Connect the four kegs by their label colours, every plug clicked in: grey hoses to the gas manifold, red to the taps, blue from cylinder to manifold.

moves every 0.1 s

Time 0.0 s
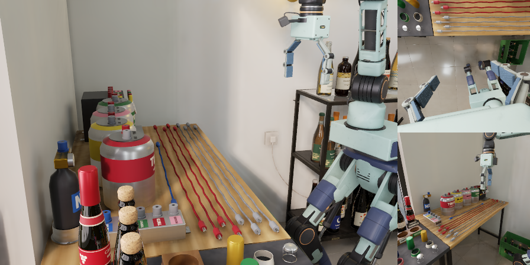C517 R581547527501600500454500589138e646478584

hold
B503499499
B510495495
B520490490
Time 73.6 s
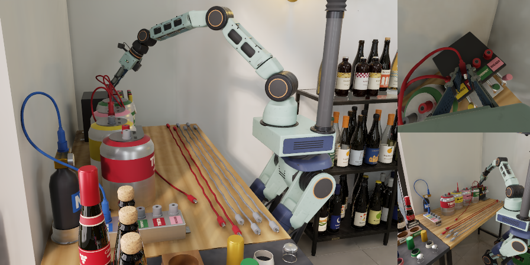C517 R402579684438578511519501598017e522505640

R504525500497500493500
R504525500497500492500
R504525499499500493500
R504525499500499495500
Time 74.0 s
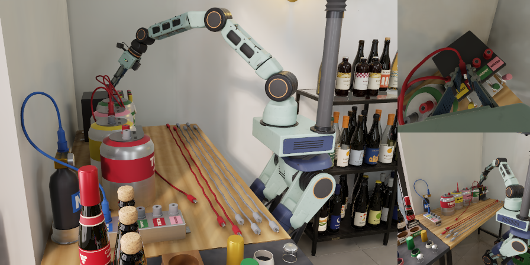C517 R402579684440579511519501598016e520506640

R505525499500499497500
R505525499500500497500
R505525500498500497500
R505525500496500496500
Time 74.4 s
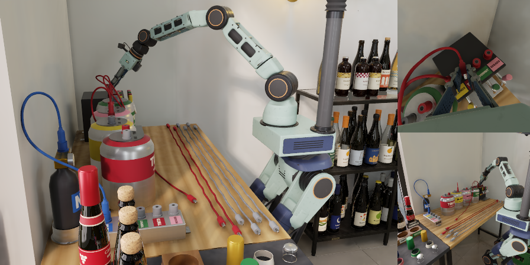C517 R402579684437577512519500598016e522504640

R505525500495500495500
R504525501495500494500
R504525500496500493500
R504525500497500492500
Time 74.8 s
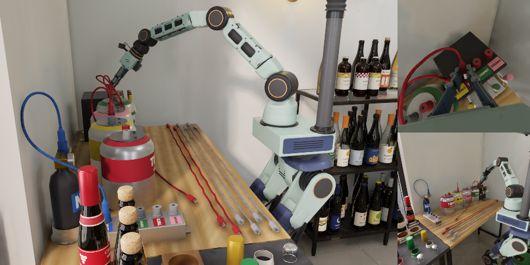C517 R402579684437577509519503598016e522505641

R504525500499500493500
R504525499500500495500
hold
hold
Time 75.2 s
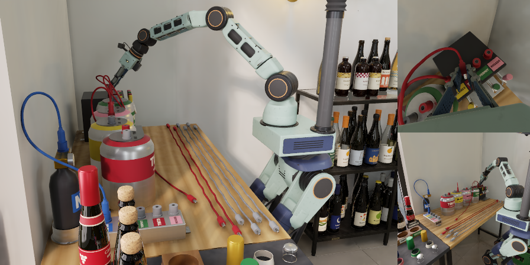C517 R402579684438578511519502598016e522505640

R504521500
R504517500
R504507500499499494500
R505496500500497494500
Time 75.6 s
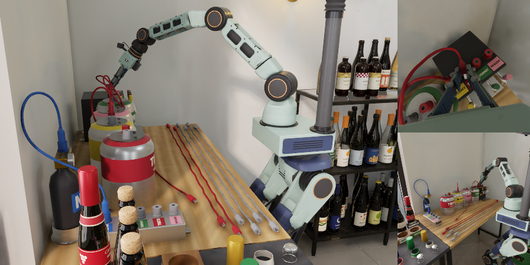C517 R402579684439579510519502598016e521505640

R506481500504494494500
R505466500508490495500
R507462499510486494500
R509463500512483493500
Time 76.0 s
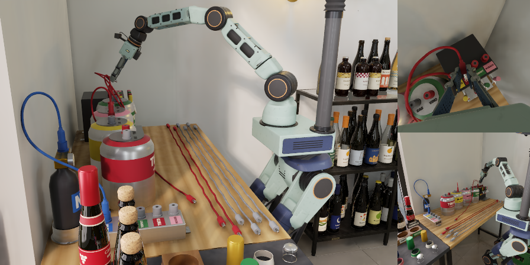C517 R405567684446584510503490599016e522504639

R514466503513481493500
R520473505513480493500
R528482511513479493500
R535490515512479494500
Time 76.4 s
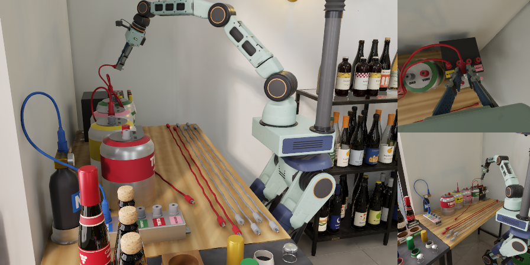C517 R414555687452587512472472592016e526501640

R540496517510479494500
R541498517509479493500
R538504517509478492500
R533512517508477491500
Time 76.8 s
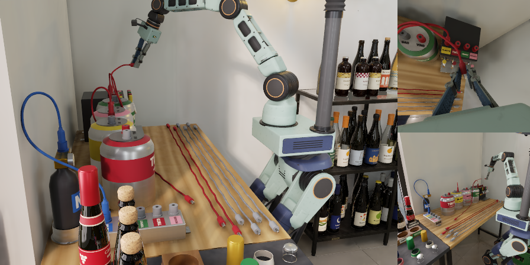C517 R429554694456589510445464575016e537494642

R526523516507477491500
R519534514507477491500
R514541513507477489500
R512543512507478488500
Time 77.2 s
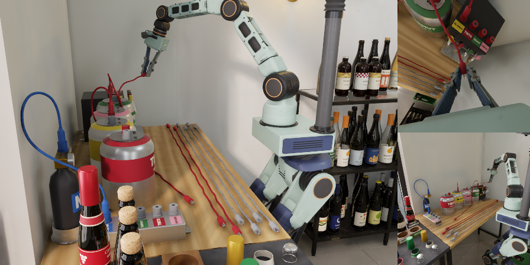C517 R441568701467594506415468542016e537497649

R511545512506477488500
R511545511506477487500
R511547512507477486500
R510546511508478486500
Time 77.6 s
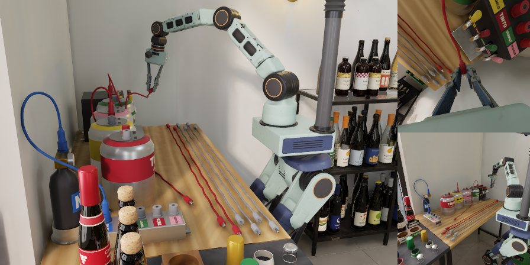C517 R446588706484599506402484507016e530506655

R510546509508480487500
R508544508507483488500
R507542506505488491500
R505540503504492495500
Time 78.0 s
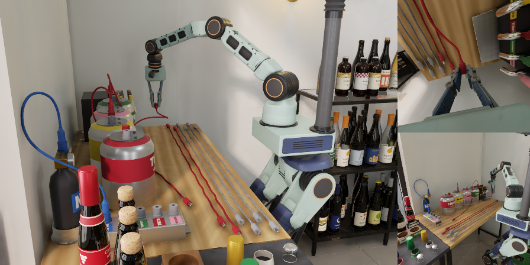C517 R449607710500599514402502481016e522515657

R504539501502496498500
R502537499
R501535499
R501529499
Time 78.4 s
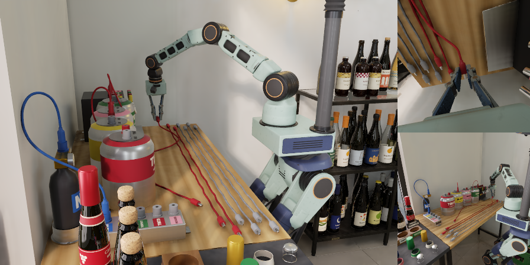C517 R451624710501599515403505477016e519520658

R501521500
R501514500
R501506500
hold
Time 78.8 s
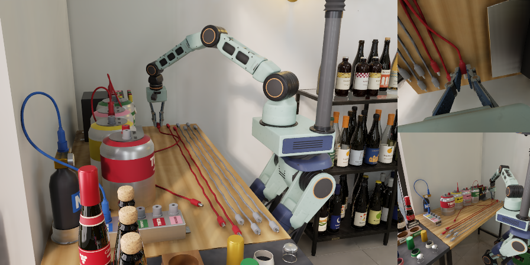C517 R451631710501599515403505477016e518523659

R500500500
hold
R499500500500499500500
R498501500500496500500
R496502500500493501500
